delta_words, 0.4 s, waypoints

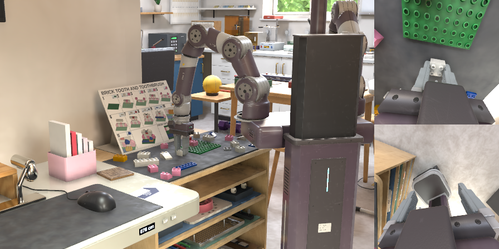R 613 463 2108, 0 100 -1, 99 0 -17, 94. L -25 571 1976, 0 100 -1, 79 0 -61, 30. Base. Camera 1319, 0 23 97, 100 0 0

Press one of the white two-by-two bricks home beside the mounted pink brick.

R right 0 tipaway 0 L right 1 up 11 away 2 close 10 B500500500
